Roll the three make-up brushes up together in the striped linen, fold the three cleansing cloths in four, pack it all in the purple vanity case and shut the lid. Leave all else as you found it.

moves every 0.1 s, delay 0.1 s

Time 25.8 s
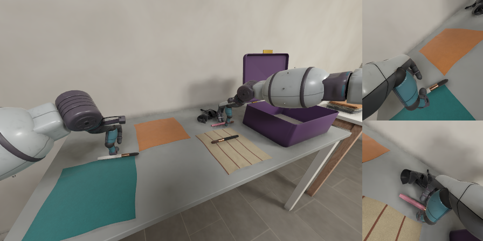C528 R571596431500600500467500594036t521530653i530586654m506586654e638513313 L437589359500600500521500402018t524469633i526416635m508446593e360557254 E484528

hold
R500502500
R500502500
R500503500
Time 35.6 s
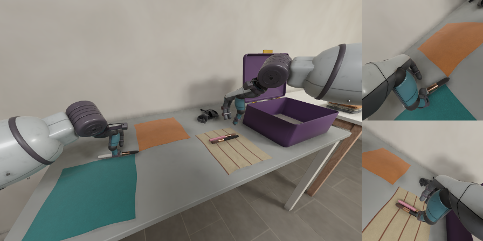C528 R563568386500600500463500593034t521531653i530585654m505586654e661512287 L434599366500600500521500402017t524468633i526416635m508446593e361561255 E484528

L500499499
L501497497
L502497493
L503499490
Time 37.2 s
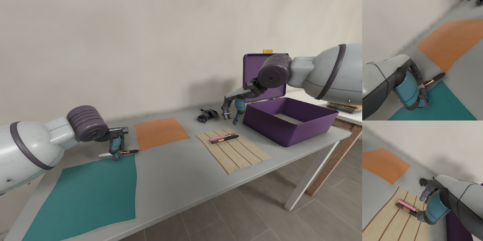C528 R563568386500600500463500593034t521531653i530585654m505586654e661512287 L435602365500600500521500402017t524468633i526416635m508446593e361563254 E484528

L498500507
L498500506e501496503
hold
hold
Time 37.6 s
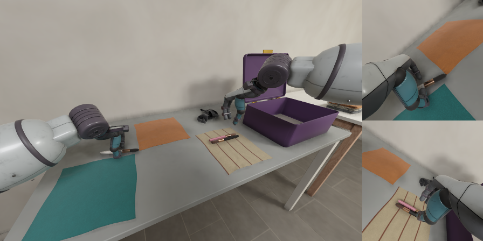C528 R563568386500600500463500593034t521531653i530585654m505586654e661512287 L434602367500600500521500402017t524468633i526416635m508446593e362563256 E484528

hold
hold
hold
hold
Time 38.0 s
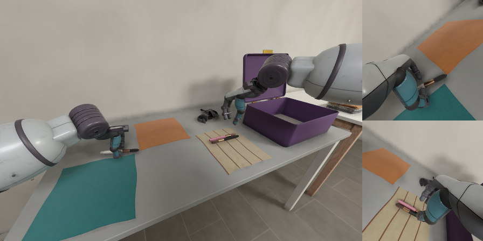C528 R563568386500600500463500593034t521531653i530585654m505586654e661512287 L434602367500600500521500402017t524468633i526416635m508446593e362562256 E484528

L500501500
L500502500
L500502500
L500502500
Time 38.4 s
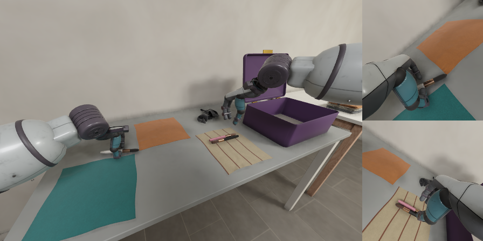C528 R563568386500600500463500593034t521531653i530585654m505586654e661512287 L434602367500600500521500402017t524468633i526416635m508446593e362563256 E484528

L500503500
L500503500
L500500500
hold
hold
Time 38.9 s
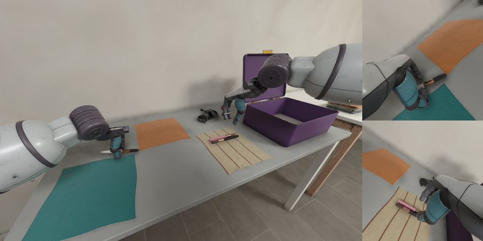C528 R563568386500600500463500593034t521531653i530585654m505586654e661512287 L434603367500600500521500402017t524468633i526416635m508446593e362563256 E484528

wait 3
Lt500499500i500501500
Lt500495500i500504500
hold
Li500504500
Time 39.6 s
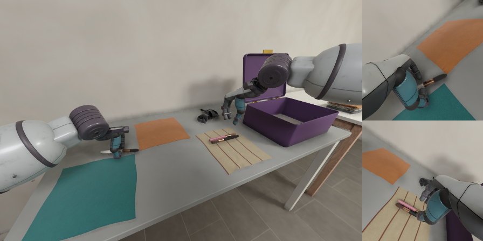C528 R563568386500600500463500593034t521531653i530585654m505586654e661512287 L434603367500600500521500402016t524467633i526417635m508446593e362563256 E484528

Lt500498500i500504500
Li501504500
Lt500498500i501504500
Lt500497500i501504501
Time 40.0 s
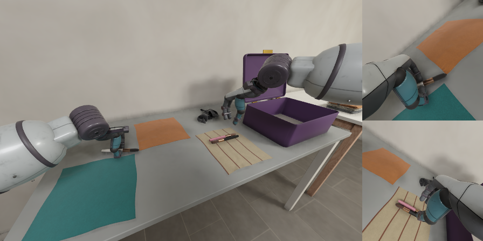C528 R563568386500600500463500593034t521531653i530585654m505586654e661512287 L434603367500600500521500402009t524463633i526422635m508446593e362563256 E484528

Lt500497500i500504501
Lt500497500i500505500
Lt500500499i500502500
Lt500499499i500501499m500500499
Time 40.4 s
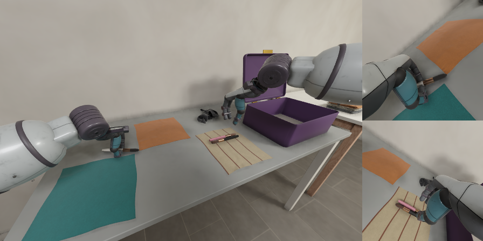C528 R563568386500600500463500593034t521531653i530585654m505586654e661512287 L434602367500600500521500402004t524461634i527426636m508446593e362563256 E484528

Lt500497498i500503498m500501496
L500501500
L500501500t501495499i501504499m500500496
L500501500m500500496
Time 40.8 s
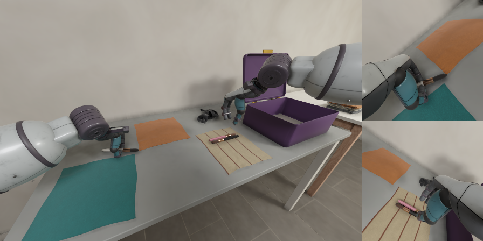C528 R563568386500600500463500593034t521531653i530585654m505586654e661512287 L434603367500600500521500402003t524460633i527427635m508446590e362563256 E484528

Lm500500496
L500502500m500500496
Lm500500496
hold
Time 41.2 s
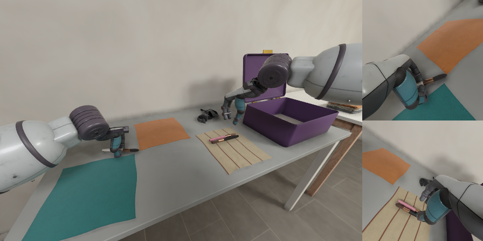C528 R563568386500600500463500593034t521531653i530585654m505586654e661512287 L434603367500600500521500402003t524460633i527428635m508446585e362563256 E484528

Lm500500496
L500501500
hold
Lm500498498
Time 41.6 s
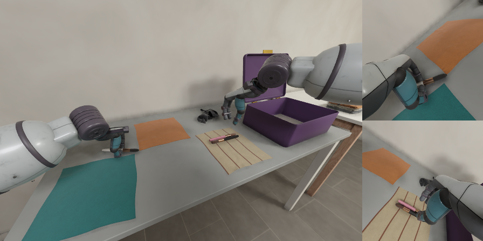C528 R563568386500600500463500593034t521531653i530585654m505586654e661512287 L434603367500600500521500402003t524460633i527428635m508446581e362563256 E484528

hold
L500500500
L500497500
L500494500
L500491500
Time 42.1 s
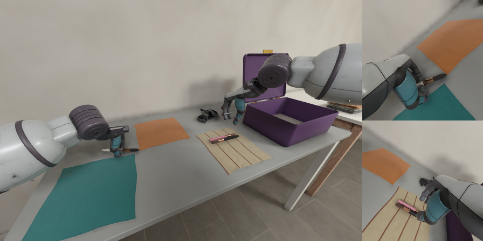C528 R563568386500600500463500593034t521531653i530585654m505586654e661512287 L434602367500600500521500402004t524460633i527427635m508444579e362563256 E484528

L500490500
L500490500
L500491500
L500491500
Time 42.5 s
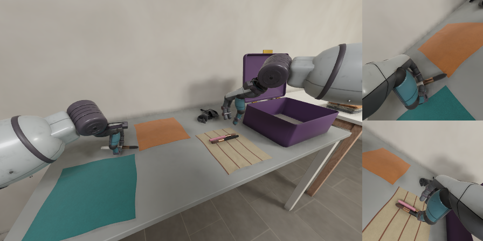C528 R563568386500600500463500593034t521531653i530585654m505586654e661512287 L434598367500600500521500402004t524460633i527427635m508444579e362562256 E484528

L500491500
L500494500
L500497500
hold
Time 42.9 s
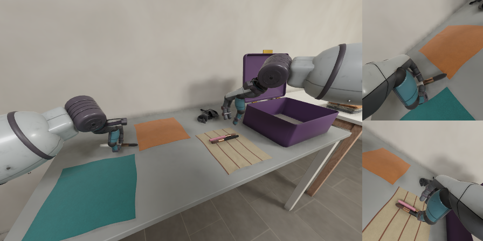C528 R563568386500600500463500593034t521531653i530585654m505586654e661512287 L434595367500600500521500402004t524460633i527427635m508444579e362560257 E484528

hold
R494498502 L505500501500499500500
R488495505 L510500502500498500500
R481492508500501500500 L516500503500497500500
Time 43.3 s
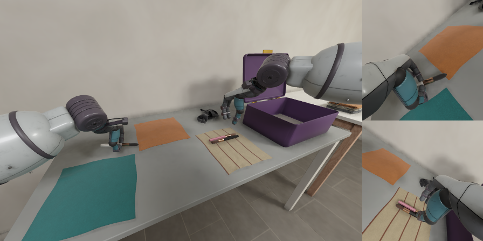C528 R561567387500600500463500593034t521531653i530585654m505586654e660511288 L435595368500600500522500402004t524460633i527427635m508444579e362560257 E484528

R477490510 L519499503500497500500e510497515
R475489510500501500500 L521498503500497500500
R475489510500501500500 L521498504500497501500
R475489510 L521499504500497500500
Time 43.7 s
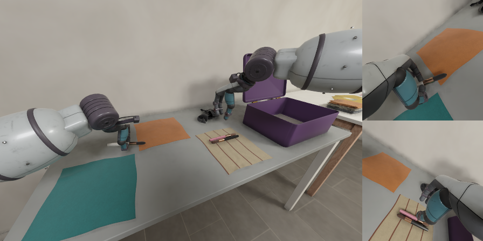C528 R552563391500600499464500593034t521531653i530585654m505586654e653503294 L443594369500600500526500404004t524460633i527427635m508444579e366560263 E484528

R475490510501501500500 L521499504500497500500
R475490510 L521499503500497500500
R475489509500501500500 L521498503500496500500
R475489510500501500500 L521498504500496500500e515497517
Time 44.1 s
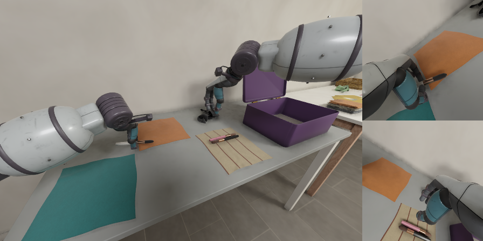C528 R541559395500600500466500594034t521531653i530585654m505586654e644496300 L452594370500600500531500405004t524460633i527427635m508444579e372561270 E484528

R476490510500501500500 L521499504500497500500e515496516
R478491509 L519499503500497500500
R481491508501501500500 L517499502
R485494506e488496508 L512499502500498500500
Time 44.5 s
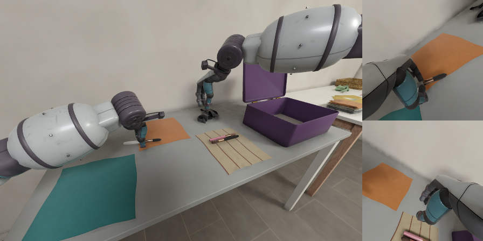C528 R531554399500600499467501594034t521531653i530585654m505586654e634490306 L461593372500600500536500407004t524460633i527427635m508444579e379560277 E484528

R489495504 L509499502
R494498502 L505499501
hold
hold
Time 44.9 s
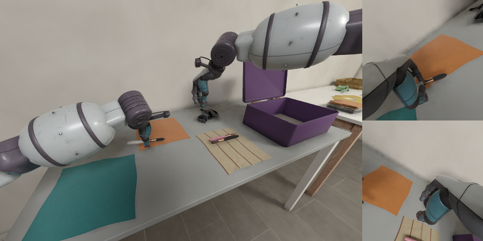C528 R527553400501600500467500595034t521531653i530585654m505586654e630488308 L464593373500600500537500407004t524460633i527427635m508444579e382560280 E484528

L500500500
hold
B500498500
B499495501
B498491502
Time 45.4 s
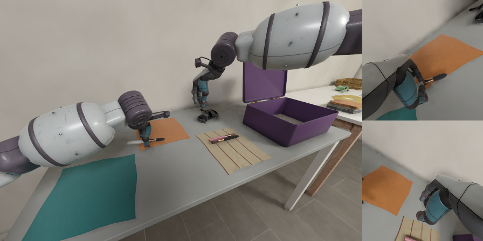C528 R527553400500600500467500595034t521531653i530585654m505586654e630488308 L464593373500600500537500407004t524460633i527427635m508444579e382560280 E484528

B497487502
B496483502
B495480503
B494476503
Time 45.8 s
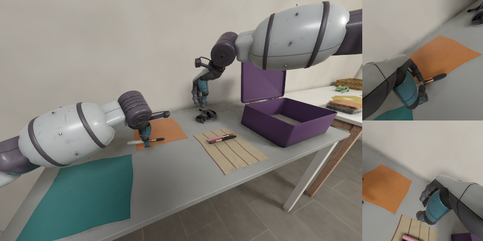C528 R527553400501600500467500595034t521531653i530585654m505586654e630488308 L464593373500600500537500407004t524460633i527427635m508444579e382560280 E484528

B493473504
B493471504
B493469505
B492466505
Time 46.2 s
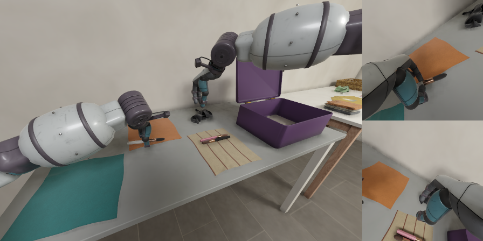C528 R527553400500600500467500595034t521531653i530585654m505586654e630488308 L464593373500600500537500407004t524460633i527427635m508444579e382560280 E484528

B491464506
B491462505
B491461505
B491461506
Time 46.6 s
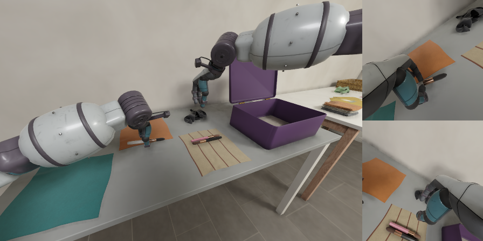C528 R527553400500600500467500595034t521531653i530585654m505586654e630488308 L464593373500600500537500407004t524460633i527427635m508444579e382560280 E484528

B491461506
B491460506
B491460506
B491461506
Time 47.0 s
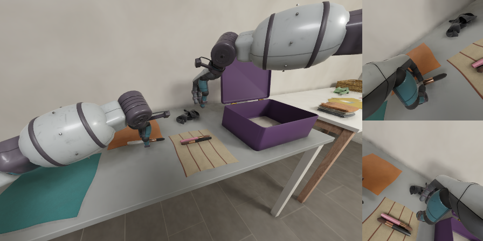C528 R527553400500600500467500595034t521531653i530585654m505586654e630488308 L464593373500600500537500407004t524460633i527427635m508444579e382560280 E484528

B491462505
B491464505
B492466505
B492468505
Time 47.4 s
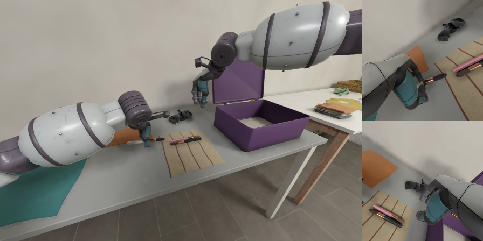C528 R527553400500600500467500595034t521531653i530585654m505586654e630488308 L464593373500600500537500407004t524460633i527427635m508444579e382560280 E484528

B493470505
B494473504
B494476503
B495479503
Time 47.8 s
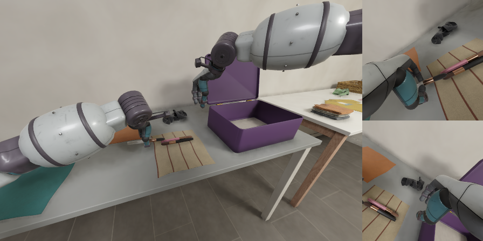C528 R527553400500600500467500595034t521531653i530585654m505586654e630488308 L464593373500600500537500407004t524460633i527427635m508444579e381560280 E484528

B496482503
B497486502
B497490501
B498494501
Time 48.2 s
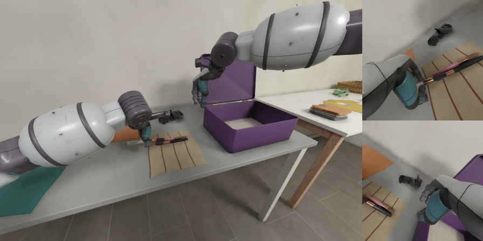C528 R527553400500600500467500595034t521531653i530585654m505586654e630488308 L464593373500600500537500407004t524460633i527427635m508444579e381560280 E484528

hold
hold
hold
hold
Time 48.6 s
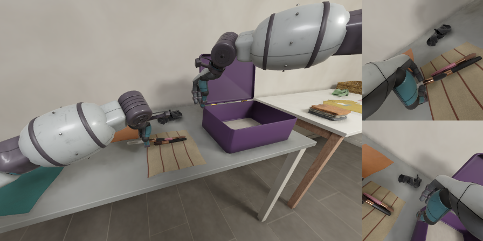C528 R527553400500600500467500595034t521531653i530585654m505586654e630488308 L464593373500600500537500407004t524460633i527427635m508444579e382560280 E484528

hold
L506500501
L512500503500499500500
L519500505500498500500
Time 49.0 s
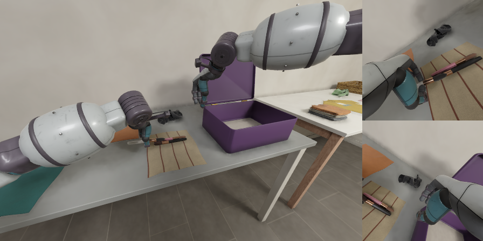C528 R527553400500600500467500595034t521531653i530585654m505586654e630488308 L465593373500600500537500407004t524460633i527427635m508444579e382560280 E484528

L524501506500498500500
L526501506500498500500
L524501506500498500500e520497515
L523501506500498500500
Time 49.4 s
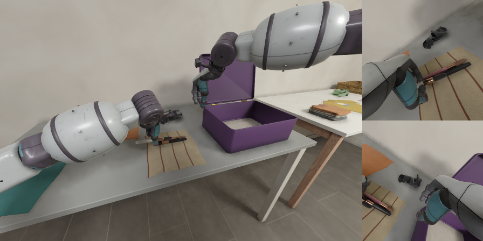C528 R527553400500600500467500595034t521531653i530585654m505586654e630488308 L474593375500600500540500408004t524460633i527427635m508444579e390561287 E484528

L523501506500498500500
L523502506500498500500
L522503506500498500500
L519505505
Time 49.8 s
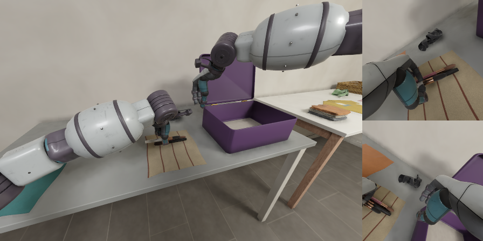C528 R527553400501600500467500595034t521531653i530585654m505586654e630488308 L483594378500600500542500409004t524460633i527427635m508444579e398561293 E484528

L516507504501499500500e514500508
L512507503
L509506503
L505504502500500500500
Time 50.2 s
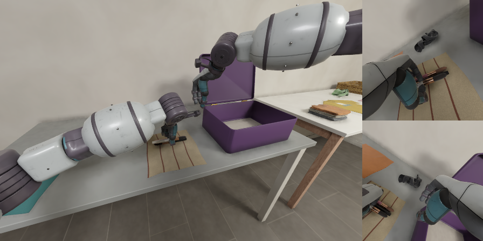C528 R527553400500600500467500595034t521531653i530585654m505586654e630488308 L490597380500600500544500410004t524460633i527427635m508444579e404562296 E484528

hold
hold
hold
hold
Lt500497499i500503499
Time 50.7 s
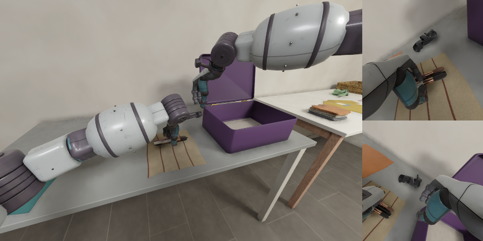C528 R527553400500600500467500595034t521531653i530585654m505586654e630488308 L492598380500600500544500410004t524460633i527427635m508444579e406562297 E484528

Lt500499500i500501500
Lt500501500i500499500
hold
Lt500501500
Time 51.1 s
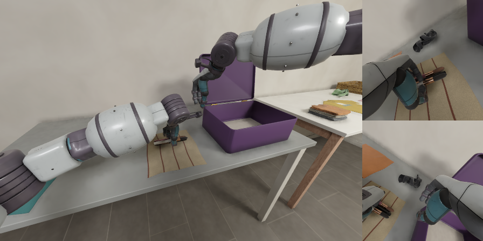C528 R527553400500600500467500595034t521531653i530585654m505586654e630488308 L492598380500600500544500410005t524461634i527426636m508444579e406562297 E484528

Lt500501500i500499500
Lt500503500i500497500
Lt500507500i499492499m500501504
Lt500506500i499492500m500500507
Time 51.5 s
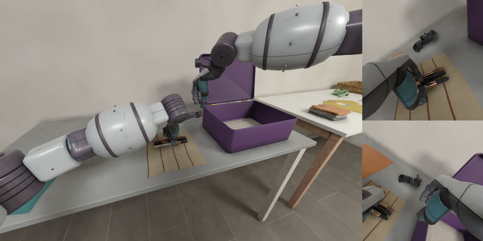C528 R527553400500600500467500595034t521531653i530585654m505586654e630488308 L492598380500600500544500410008t524463634i527424636m508444579e406562297 E484528

Lt500502500m500500507
Li499498500m500500508
Lm500501506
Lm500501506
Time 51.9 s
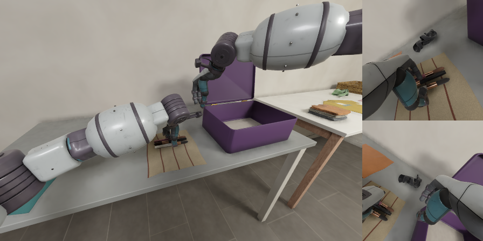C528 R527553400500600500467500595034t521531653i530585654m505586654e630488308 L492598380500600500544500410015t524466634i526417635m508445588e406562297 E484528

hold
hold
L500492500
L499483500
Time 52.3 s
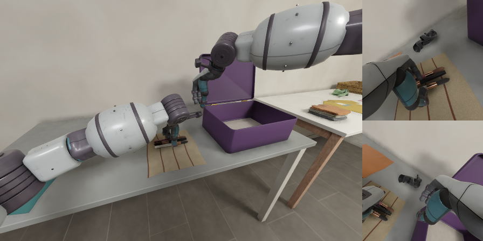C528 R527553400500600500467500595034t521531653i530585654m505586654e630488308 L492598380500600500544500410015t524466634i526417635m508446593e406562297 E484528

L497476500500502500500
L494476501500504500500
L486477503500506500500e487485496
L479479505500507500500
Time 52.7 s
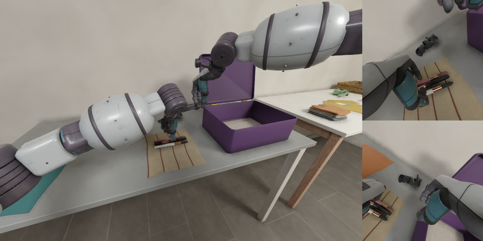C528 R527553400500600500467500595034t521531653i530585654m505586654e630488308 L490588381500600500540500409015t524466634i526417635m508446593e404558297 E484528

L474482506499507500500
L472487507499506500500
L475492506500505500500
L480495505500503500500
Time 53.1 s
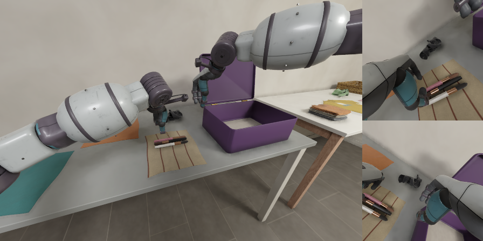C528 R527553400500600500467500595034t521531653i530585654m505586654e630488308 L479581383500600499532500405015t524466634i526417635m508446593e397554293 E484528

L489498503500502500500
hold
hold
hold
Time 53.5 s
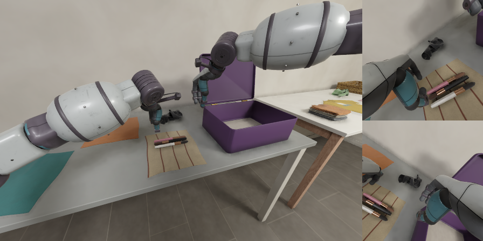C528 R527553400500600500467500595034t521531653i530585654m505586654e630488308 L475580384500600500529500404015t524466634i526417635m508446593e393554290 E484528

hold
Lt500503505i499495507m500500505
Lt500515515i499481517m499497524
Lt501528519i501464518m498471550
Lt501540512i503465510m497434553
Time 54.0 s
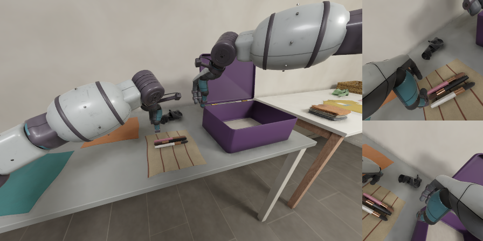C528 R527553400500600500467500595034t521531653i530585654m505586654e630488308 L475580384500600500529500404023t524471640i524409645m508446601e393554290 E484528

Lt499531504i506475501m499437534
Lt497519499m500459510
Lm500480500
Lm500489500
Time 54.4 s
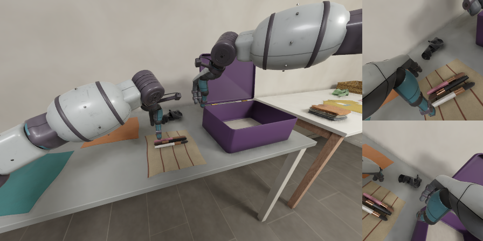C528 R527553400500600500467500595034t521531653i530585654m505586654e630488308 L475580384500600500529500404115t523512653i529371654m506381655e393554290 E484528

hold
Rt500498500i500502500m500501500 Lt500499501i500502501m500503500
R498503501t500497500i500503500m500503500 L498500501t500495501i500505501m500508500
R495506502500499500500 L496500502500501500500t500492502i500508501m500511500
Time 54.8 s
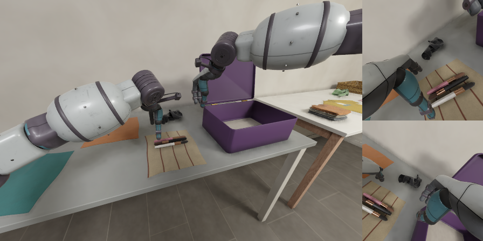C528 R527553400500600500467500595034t521531653i530585654m505586654e630488308 L475580384500600500529500404119t522514652i530371654m506371655e393554290 E484528

R493509503 L495501504500502500500t500490501i500509500m500511500
R492511503500498500500 L494502504500502500500t500489501i500510500m500511500
R492512503 L493502504500502500500t500492500i500510500m500511500e494497496
R492513503500498500500 L493501504500503500500i500510500m500511500e494498496
